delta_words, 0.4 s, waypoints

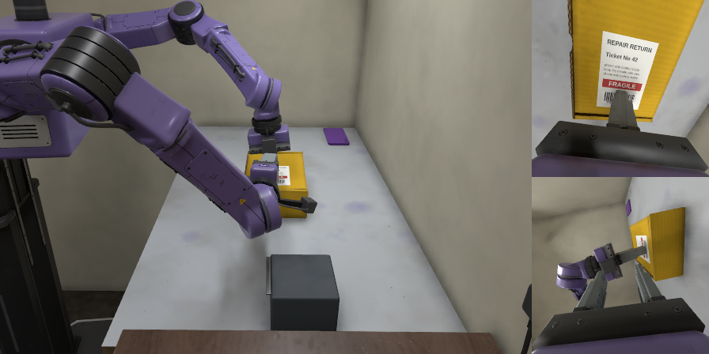R 12 390 847, 11 9 99, -1 100 -9, 50. L 25 461 970, 14 99 0, 99 -14 -2, 0. Base. Camera 548, 0 43 90, 100 -1 0

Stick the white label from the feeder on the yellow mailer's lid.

R right 1 down 1 tipaway 0 L right 1 up 73 away 37 open 50 B500500500
